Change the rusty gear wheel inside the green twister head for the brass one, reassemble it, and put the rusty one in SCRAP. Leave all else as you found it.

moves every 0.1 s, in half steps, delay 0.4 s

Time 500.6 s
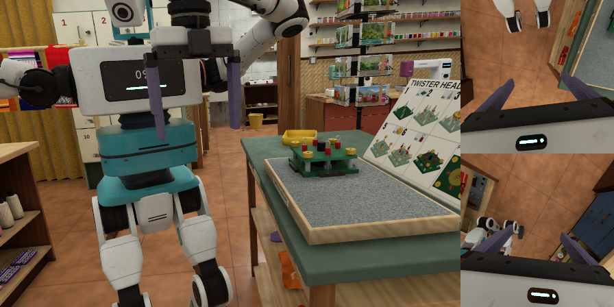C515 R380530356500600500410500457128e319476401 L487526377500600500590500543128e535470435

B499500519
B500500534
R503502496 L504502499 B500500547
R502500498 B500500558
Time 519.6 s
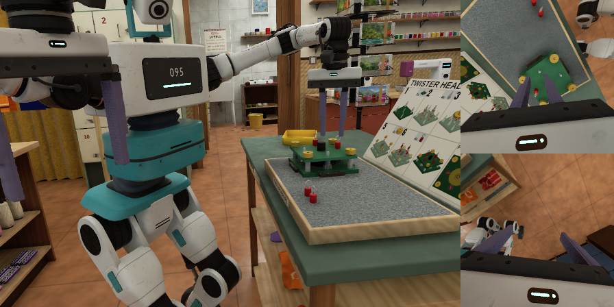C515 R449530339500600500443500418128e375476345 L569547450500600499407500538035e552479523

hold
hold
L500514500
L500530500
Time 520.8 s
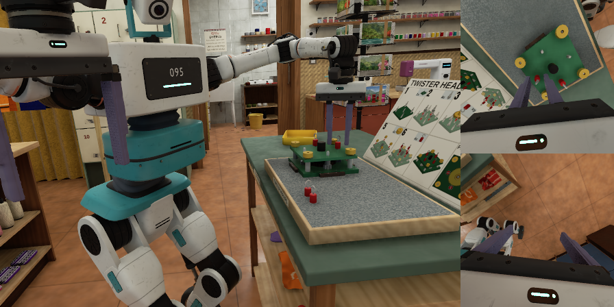C515 R449530339500600500443500418128e375476345 L577558460500600500407500538035e552486531

hold
hold
hold
hold
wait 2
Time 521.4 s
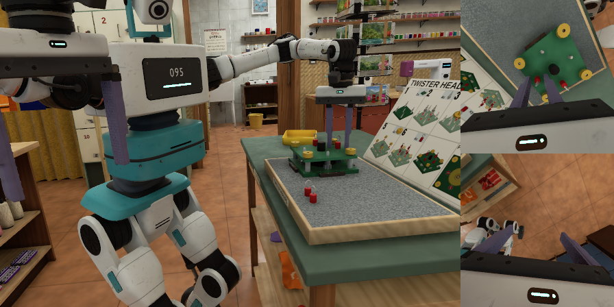C515 R449530339500600500443500418128e375476345 L577559460500600500407500538035e552485531

hold
L500490500
L500476500
L500458500
L497452495
L481448477
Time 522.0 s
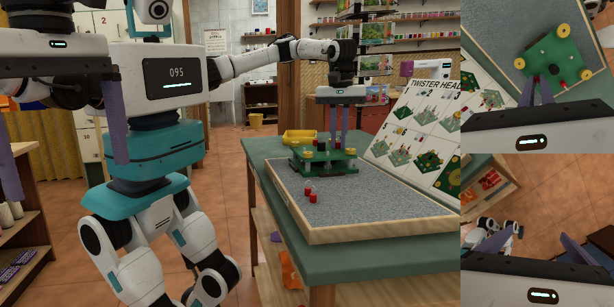C515 R449530339500600500443500418128e375476345 L577559460500600500407500538014e552485531

L462452456
L447472436
L436494424e507478440
L433504419e504478434
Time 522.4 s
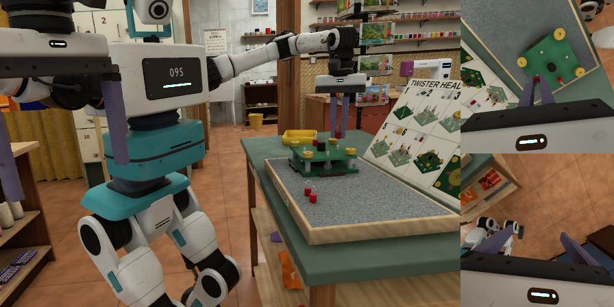C515 R449530339500600500443500418128e375476345 L576550459500600500407500538014e551483531

L431502419
L431502419
L433506419
L436520424
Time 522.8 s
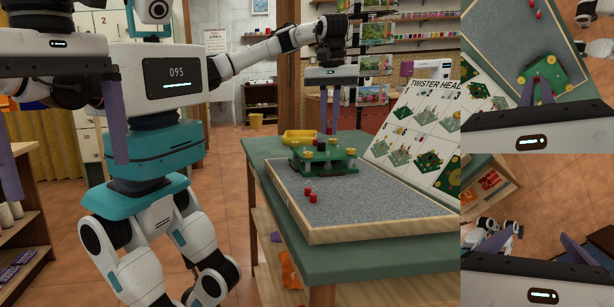C515 R449530339500600500443500418128e375476345 L564545445500600501407500538014e552478521

L441536431
L462562454e499516449
L481582477e504526470
L493572493
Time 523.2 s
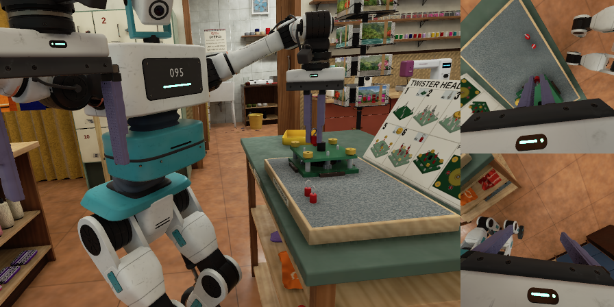C515 R449530339500600500443500418128e375476345 L549546427500600501407500538014e552475504

L500548500
L502522500
hold
hold
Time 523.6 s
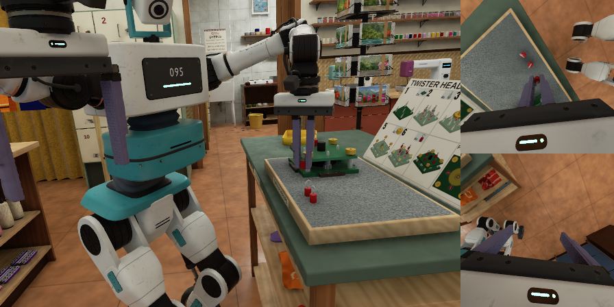C515 R449530339500600500443500418128e375476345 L542559419500600501407500538014e552478492

hold
L500508500
L500518500
L500528500
L500530500
L500524500
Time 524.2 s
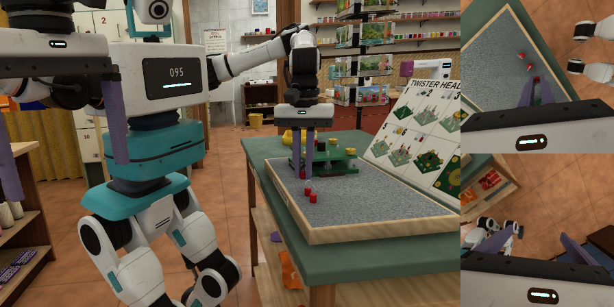C515 R449530339500600500443500418128e375476345 L541565419500600500407500538014e553481491

L500516500500500500521
L500508500
hold
hold
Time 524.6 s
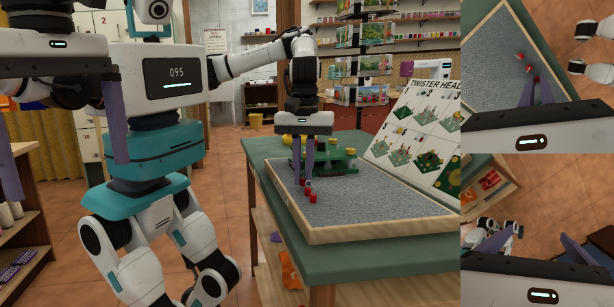C515 R449530339500600500443500418128e375476345 L542570419500600500407500538014e553484490

hold
hold
hold
hold
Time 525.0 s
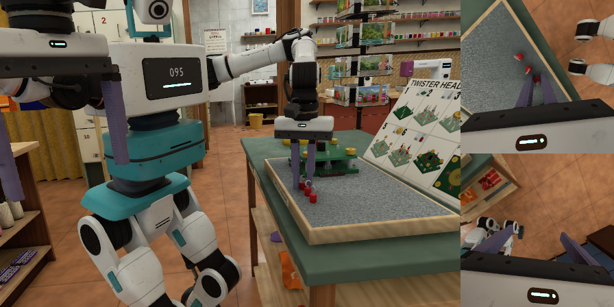C515 R449530339500600500443500418128e375476345 L542572419500600500407500538031e553485490

L500484500
L500462500
L500432500
L501410504
L509406522
L518418545e494462554
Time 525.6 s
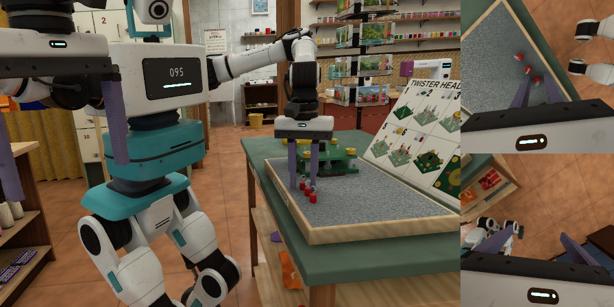C515 R449530339500600500443500418128e375476345 L542571419500600500407500538035e553484490

L528450573e501480577
L537480592e504498594
L540496599e502508599
L540498599
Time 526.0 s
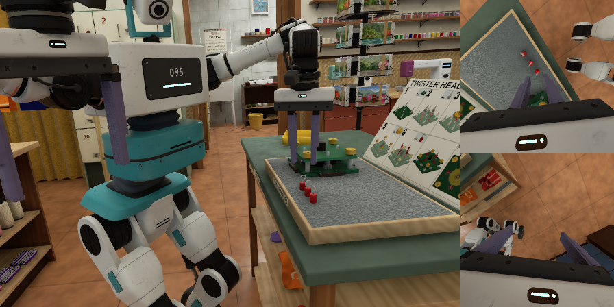C515 R449530339500600500443500418128e375476345 L542554421500600500407500538035e552477495

L540500599
L540500599
L540500597
L537500592
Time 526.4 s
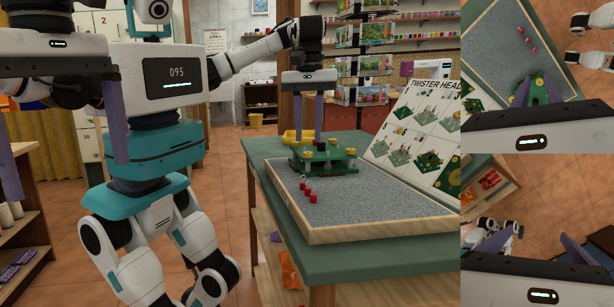C515 R449530339500600500443500418128e375476345 L550547439500600499407500538035e552475514

L528500571
L518500545e485508534
L509500522
hold
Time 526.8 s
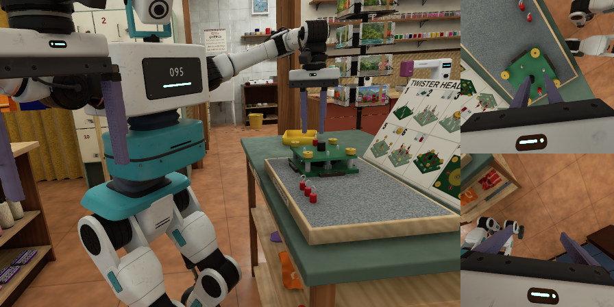C515 R449530339500600500443500418128e375476345 L559547461500600499407500538035e549481536

hold
hold
L502512500
L502528500
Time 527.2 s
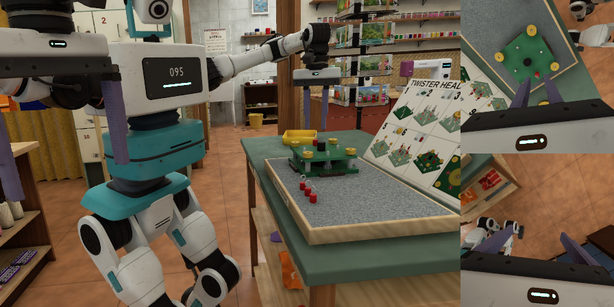C515 R449530339500600500443500418128e375476345 L563547472500600500407500538035e546484545

L500544500
L498552500
L500544500
L500528500
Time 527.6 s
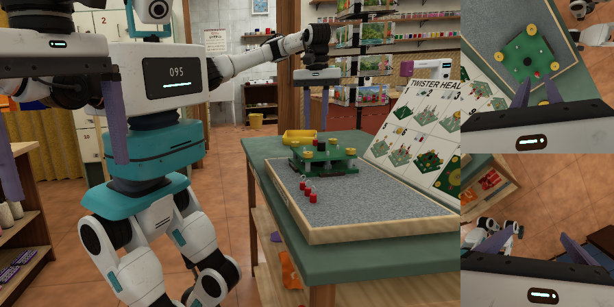C515 R449530339500600500443500418128e375476345 L563548472500600500407500538035e546484545

L500512500
hold
L500500498
L500500498500500500465
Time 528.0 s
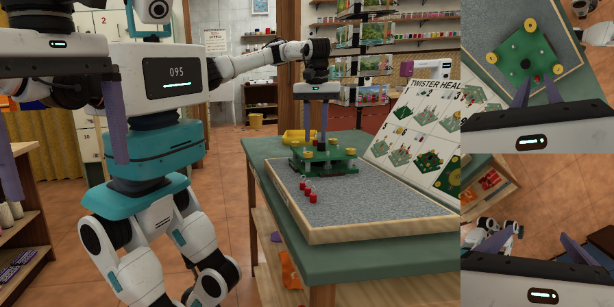C515 R449530339500600500443500418128e375476345 L563557472500600501407500538035e547487545

L500500500
hold
hold
hold
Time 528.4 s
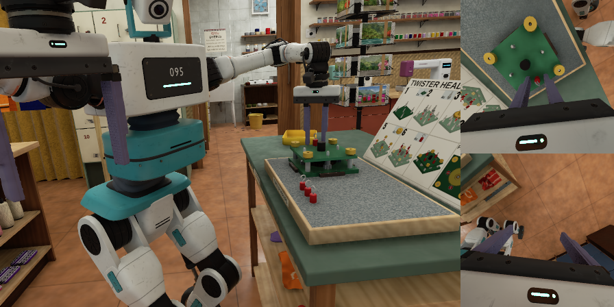C515 R449530339500600500443500418128e375476345 L563559472500600500407500538035e547488545

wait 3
L500490500
L500478500
L499460496
L494456489
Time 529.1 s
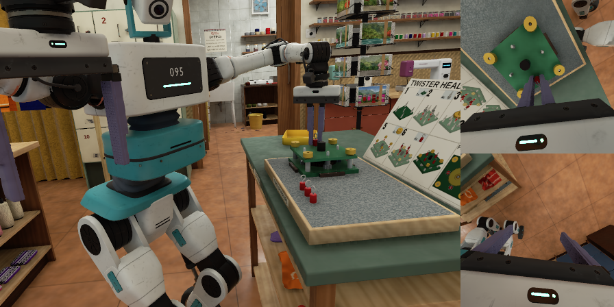C515 R449530339500600500443500418128e375476345 L563559472500600500407500538014e547488545

L480466459e509468467
L464480430
L456492413
L455502408
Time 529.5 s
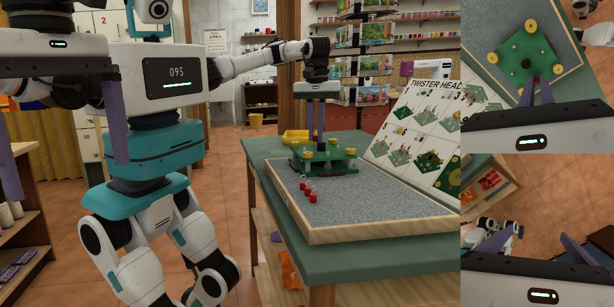C515 R449530339500600500443500418128e375476345 L563554472500600500407500538014e547487545

L455504408
L453504408e511478413
L453508410e505480412
L458520415
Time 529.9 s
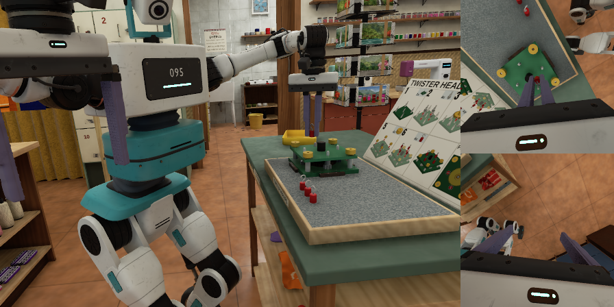C515 R449530339500600500443500418128e375476345 L556549458500600501407500538014e550480532

L467546433
L478566456
L489560478
L497542493
